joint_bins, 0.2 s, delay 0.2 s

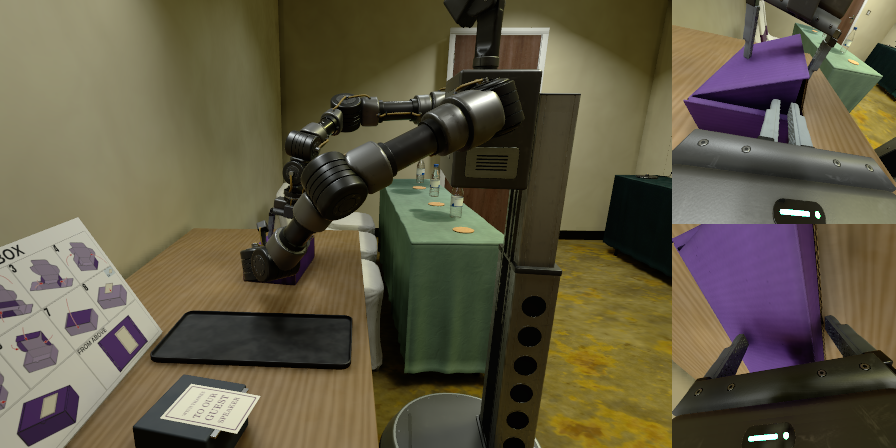R joints 91 -9 -118 66 -63 3 79, 581 18 922, 16 0 -99, -99 3 -16, 108. L joints 68 32 -128 62 34 51 -102, 565 133 910, -1 -97 -24, -100 1 -1, 13. Torso joints 821. Base. Camera 246 1196 1299, 15 -95 -26, -99 -16 1

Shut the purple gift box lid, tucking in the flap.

126 128 127 130 129 126 128 251 128 128 128 128 128 128 128 30 128 128 128 128
